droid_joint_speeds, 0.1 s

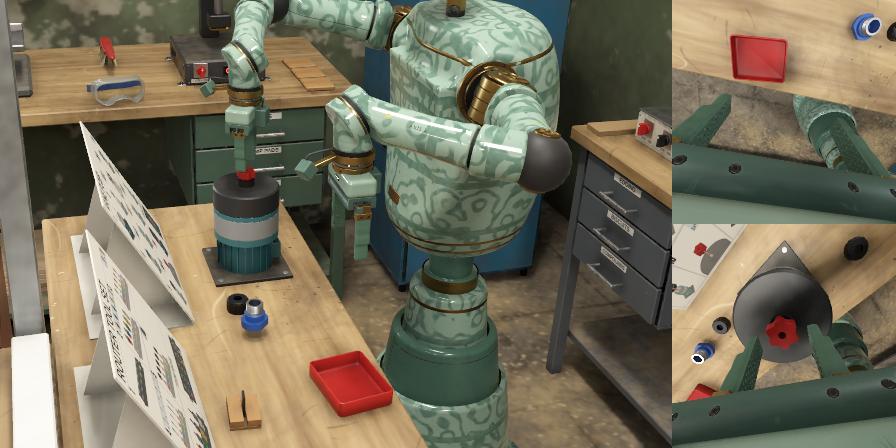R joints 108 15 -102 91 132 -97 133, 458 -27 237, 0 0 -100, -49 -87 0, 51. L joints 111 79 -99 119 136 -118 79, 372 382 263, 0 0 -100, 0 -100 0, 110. Torso joints 399. Base. Camera 822 1706 979, -27 -85 -45, -96 29 4

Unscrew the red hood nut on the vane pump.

[-0.15, -0.02, -0.04, -0.03, -0.14, 0.10, -0.04, 0.53, 0.00, 0.00, 0.00, 0.00, 0.00, 0.00, 0.01, 0.00, 0.000, 0.000, 0.000, 0.00]
